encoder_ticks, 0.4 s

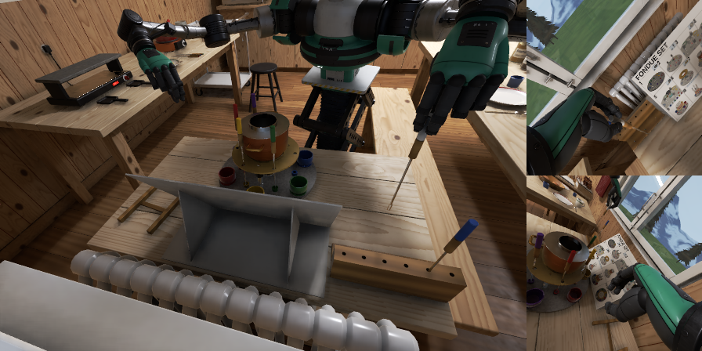R joints 96 39 -62 49 117 -84 -64, 656 -228 994, 6 24 -97, 26 93 25, 22, tips 15 28 124, 23 65 126, 6 65 125, -10 41 66, -22 39 59. L joints 117 63 -84 83 80 -77 24, 621 374 1055, -1 0 -100, -100 -5 1, 6, tips 15 -37 124, 24 -56 126, 6 -58 125, -10 -41 63, -22 -40 57. Torso joints 180. Base. Camera 1034 368 1261, -58 -47 -67, -58 81 -7
3140,2493,1345,2609,3383,1097,1316,22,15,28,124,23,65,126,6,65,125,-10,41,66,-22,39,59,3381,2765,1092,2997,2957,1176,2316,6,15,-37,124,24,-56,126,6,-58,125,-10,-41,63,-22,-40,57,180,0,0,2048

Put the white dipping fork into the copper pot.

3146,2496,1339,2610,3388,1098,1317,22,15,29,125,23,65,126,6,65,125,-10,41,66,-21,39,60,3419,2855,1096,3270,3012,1142,2396,0,15,-40,124,24,-55,125,6,-57,125,-10,-41,63,-21,-39,57,179,0,0,2048
